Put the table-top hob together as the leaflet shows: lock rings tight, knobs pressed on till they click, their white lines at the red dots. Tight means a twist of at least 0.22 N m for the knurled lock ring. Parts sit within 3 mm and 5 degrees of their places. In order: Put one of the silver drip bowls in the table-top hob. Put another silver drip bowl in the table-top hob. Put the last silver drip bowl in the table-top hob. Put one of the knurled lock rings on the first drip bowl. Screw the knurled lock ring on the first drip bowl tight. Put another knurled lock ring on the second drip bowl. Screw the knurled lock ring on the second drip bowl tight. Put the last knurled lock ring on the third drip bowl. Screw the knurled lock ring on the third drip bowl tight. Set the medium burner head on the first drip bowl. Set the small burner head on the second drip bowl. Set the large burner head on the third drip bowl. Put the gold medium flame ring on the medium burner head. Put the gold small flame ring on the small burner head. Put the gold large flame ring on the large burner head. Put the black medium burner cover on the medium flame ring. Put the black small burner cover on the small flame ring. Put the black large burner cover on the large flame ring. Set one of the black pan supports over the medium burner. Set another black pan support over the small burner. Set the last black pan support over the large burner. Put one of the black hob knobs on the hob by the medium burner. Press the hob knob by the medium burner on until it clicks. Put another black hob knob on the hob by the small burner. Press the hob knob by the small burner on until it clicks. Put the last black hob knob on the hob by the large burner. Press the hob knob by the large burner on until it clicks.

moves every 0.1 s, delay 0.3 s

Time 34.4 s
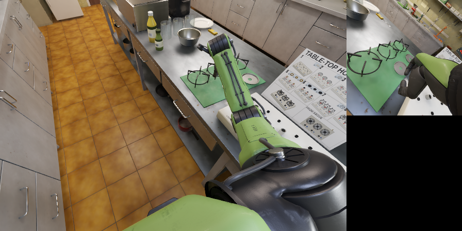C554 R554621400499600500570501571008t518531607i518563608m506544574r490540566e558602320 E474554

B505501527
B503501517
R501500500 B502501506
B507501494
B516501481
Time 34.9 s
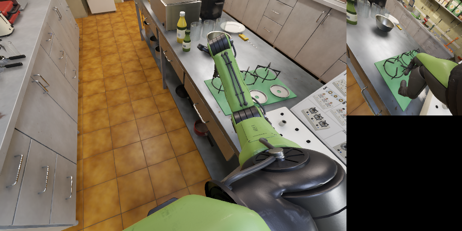C554 R555621400500600500570500571008t518531607i518563608m506544574r490540566e561602318 E474554

B526500464
R499502503 B535499445
B544497432
R503500500500501500500 B551496423
B556495418
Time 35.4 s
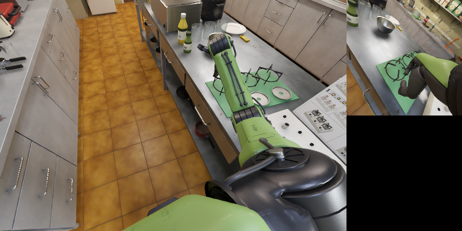C554 R555621400500600500570500571008t518531607i518563608m506544574r490540566e562602319 E474554

B560494415
B562494415
B562494417
B560494420
B556494425
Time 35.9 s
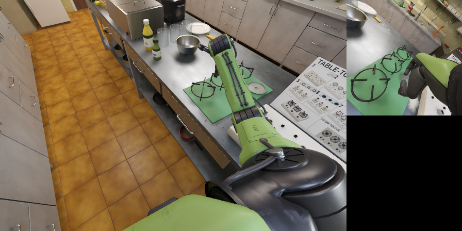C554 R556621400500600500571500571008t518531607i518563608m506544574r490540566e563602320 E474554

B550495435
B543496447
R500499499 B534496459
B525497471
R500499498500499500500 B514498486
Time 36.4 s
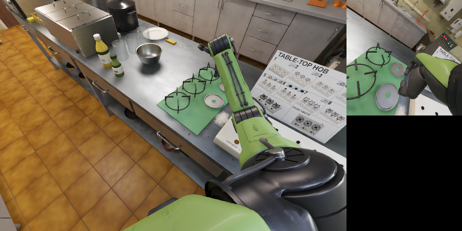C554 R555621400500600500571500571008t518531607i518563608m506544574r490540566e562602318 E474554

R499499498
hold
hold
hold
hold
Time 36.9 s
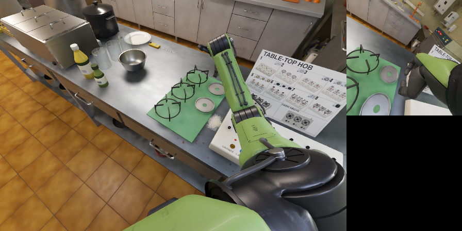C554 R555621400500600499570501571008t518531607i518563608m506544574r490540566e561602318 E474554

hold
hold
R499499499
hold
hold
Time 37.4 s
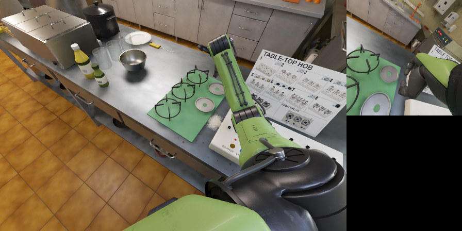C554 R555621400500600500570500571008t518531607i518563608m506544574r490540566e561602318 E474554

R497511497500499500500t500499500i500501500 B500500500
R495522494
R495533494500497500500
R495540496500495500500
R495546499500493500500
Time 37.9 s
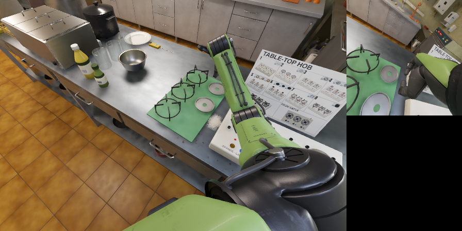C554 R554624399500600499570501572009t518530607i518564608m506544574r490540566e561605316 E474554

R496547501500492500500
R496547502501491500500
R496545503501490500500
R496539502500491500500
R497530502500493500500
